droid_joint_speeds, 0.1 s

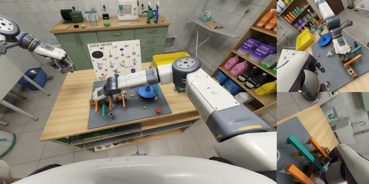R joints 86 -1 -108 85 66 -32 -6, 484 221 75, 39 7 -92, -17 99 1, 0, tips 15 35 124, 16 57 126, 6 44 73, -10 40 65, -22 40 58. L joints 82 65 -64 80 117 -91 -60, 536 364 282, 1 0 -100, -17 99 0, 14, tips 15 -26 124, 15 -68 126, 6 -43 74, -10 -40 66, -21 -39 59. Torso joints 709. Camera 126 -3 595, 63 -2 -78, -4 -100 0

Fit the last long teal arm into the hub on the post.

[0.11, 0.04, 0.07, 0.09, 0.10, -0.08, -0.01, 1.00, 0.004, 0.016, -0.009, 0.005, -0.016, -0.011, 0.000, 0.001, -0.014, 0.000, 0.000, -0.013, 0.010, 0.000, -0.014, 0.00, 0.00, 0.00, 0.01, 0.00, 0.00, 0.01, 0.85, 0.000, 0.000, 0.000, 0.000, 0.000, 0.000, 0.000, 0.000, 0.000, 0.000, 0.000, 0.000, 0.000, 0.000, 0.000, 0.000]
